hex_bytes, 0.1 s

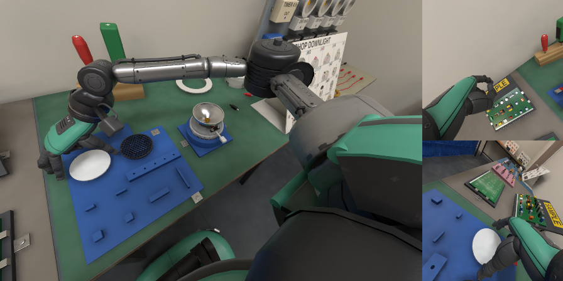R -252 371 185, 0 100 0, -81 0 -59, 96, tips 15 -12 123, 24 106 124, 6 106 125, -10 40 66, -21 39 59. L -472 80 112, 0 100 0, 59 0 -81, 0, tips 33 -78 95, 28 -109 121, 5 -40 64, -10 -38 59, -22 -37 55. Base. Head -37 41. Camera 1182, 12 79 61, 99 -15 0

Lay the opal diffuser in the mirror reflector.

7FE800818800800800000800800800800800800800800800800800800800800800800800800800800800FFF800800800800800800800800800800800800800800800800800800800800
